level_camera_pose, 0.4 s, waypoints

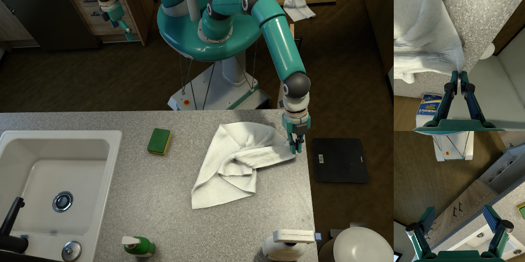R -395 743 876, 0 100 0, 65 0 -76, 96. L 190 893 416, 6 92 -39, 98 2 18, 5. Camera 1821, -13 86 49, 99 15 0
R401686469500600500565500424096 L548723354506592461598502518005

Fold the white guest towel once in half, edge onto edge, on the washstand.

L555720364513595471589502546007
